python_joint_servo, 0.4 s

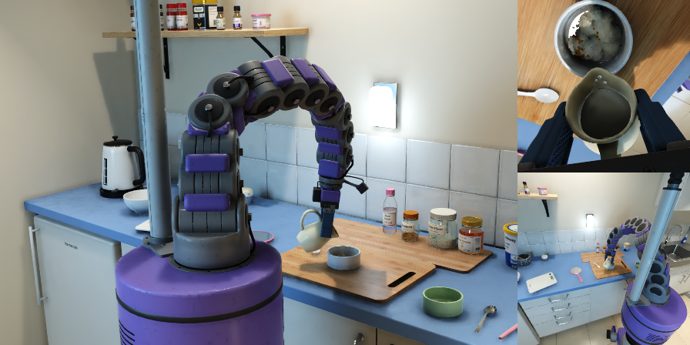R joints -60 15 30 18 -41 20 -113, 487 276 1033, -10 6 -99, -50 -87 0, 64. Torso joints 230. Base. Camera -442 -1169 1613, 44 87 -24, 89 -46 -3
arm.servo_j([-1.040, 0.255, 0.524, 0.314, -0.712, 0.345, -1.974])
arm.gripper.move(0.064)
torso.move(0.230)
base.move(0.000, 0.000, 0.000)

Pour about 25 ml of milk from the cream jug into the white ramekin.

arm.servo_j([-1.025, 0.267, 0.511, 0.303, -0.629, 0.356, -2.047])
arm.gripper.move(0.054)
